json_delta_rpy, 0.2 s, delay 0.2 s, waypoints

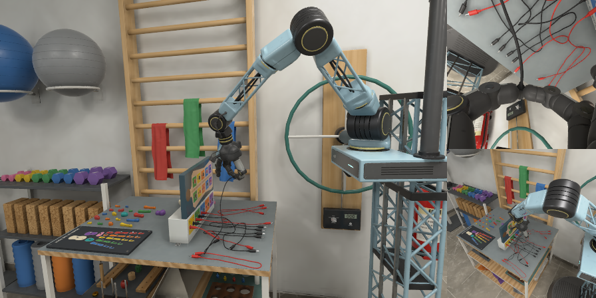R 615 -9 1083, -18 -28 -94, 63 -77 10, 4, tips 0 -15 158, 30 102 173, 0 12 161, -30 102 173. Camera 542 1211 1394, 10 -98 -15, -99 -10 -4

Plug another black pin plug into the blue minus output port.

{"arm": {"position": {"x": -3.2, "y": 0.5, "z": 51.8}, "rotation": {"roll": -1.7, "pitch": 1.6, "yaw": -16.6}, "grip": 0.00, "thumb": {"thumb_x": 0.0, "thumb_y": 14.5, "thumb_z": -9.5}, "index": {"index_x": 0.0, "index_y": -1.3, "index_z": 0.7}, "middle": {"middle_x": 0.0, "middle_y": -22.5, "middle_z": -15.5}, "ring": {"ring_x": 0.0, "ring_y": -1.6, "ring_z": 0.5}}}
